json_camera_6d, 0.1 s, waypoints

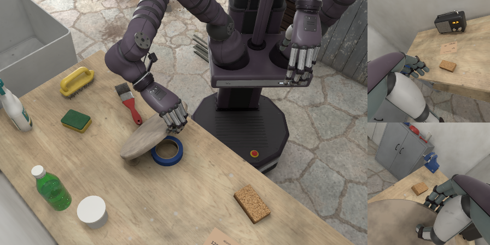R -32 -2 987, 17 68 72, 81 32 -49, 29, tips 15 17 139, 21 61 141, 4 61 141, -13 66 136, -27 57 121. L 289 -168 914, -7 57 82, 5 -82 58, 114, tips 15 24 137, 21 -109 141, 4 -109 140, -13 -110 136, -28 -111 118. Camera 994, 0 -59 -81
{"right": {"position": [-0.032, -0.002, 0.987], "rotation": [0.560, -0.666, 0.493, 0.810, 0.315, -0.494], "gripper": 0.029, "thumb": [0.015, 0.017, 0.139], "index": [0.021, 0.061, 0.141], "middle": [0.004, 0.061, 0.141], "ring": [-0.013, 0.066, 0.136], "little": [-0.027, 0.057, 0.121]}, "left": {"position": [0.289, -0.168, 0.914], "rotation": [-0.996, -0.084, -0.032, 0.050, -0.816, 0.576], "gripper": 0.114, "thumb": [0.015, 0.024, 0.137], "index": [0.021, -0.109, 0.141], "middle": [0.004, -0.109, 0.140], "ring": [-0.013, -0.110, 0.136], "little": [-0.028, -0.111, 0.118]}}

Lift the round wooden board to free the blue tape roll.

{"right": {"position": [-0.049, -0.019, 0.981], "rotation": [0.560, -0.667, 0.491, 0.784, 0.236, -0.574], "gripper": 0.013, "thumb": [0.016, 0.023, 0.139], "index": [0.020, 0.054, 0.138], "middle": [0.004, 0.057, 0.139], "ring": [-0.012, 0.065, 0.136], "little": [-0.027, 0.057, 0.121]}, "left": {"position": [0.243, -0.127, 0.943], "rotation": [-0.976, -0.207, -0.072, 0.130, -0.812, 0.568], "gripper": 0.114, "thumb": [0.015, 0.024, 0.137], "index": [0.021, -0.109, 0.141], "middle": [0.004, -0.109, 0.141], "ring": [-0.013, -0.110, 0.136], "little": [-0.028, -0.111, 0.118]}}
